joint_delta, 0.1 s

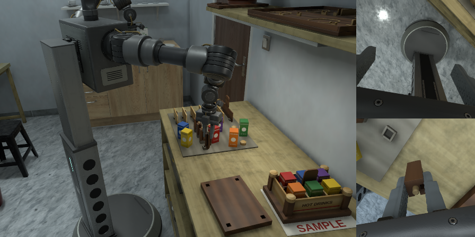R joints 89 69 -121 120 -62 -16 -65, 355 -437 137, 0 0 -100, 39 -92 0, 23. L joints 136 29 -111 144 -59 26 -155, 338 189 421, 0 0 -100, 0 -100 0, 110. Torso joints 867. Base. Camera -393 -1201 770, 53 71 -46, 79 -61 -2

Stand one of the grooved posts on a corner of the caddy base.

R492559507497501499624477 L500499500500500500501500 B500500500
